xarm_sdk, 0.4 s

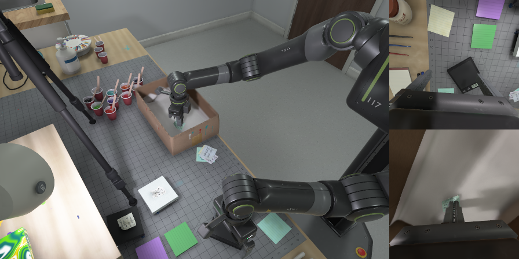R 476 -559 17, 0 0 -100, -76 -65 0, 2. L 597 -43 119, 0 0 -100, 0 -100 0, 110. Camera 806 135 802, -34 -59 -73, -86 50 0
right.set_servo_cartesian([476.4, -558.8, 17.1, -179.8, 0.2, -49.2])
right.set_gripper_position(14)
left.set_servo_cartesian([597.4, -43.0, 119.0, -179.9, 0.1, 0.0])
left.set_gripper_position(850)

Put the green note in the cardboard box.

right.set_servo_cartesian([476.0, -557.6, 12.9, -179.9, 0.2, -49.2])
right.set_gripper_position(184)
left.set_servo_cartesian([597.5, -43.4, 118.8, -179.8, 0.2, 0.0])
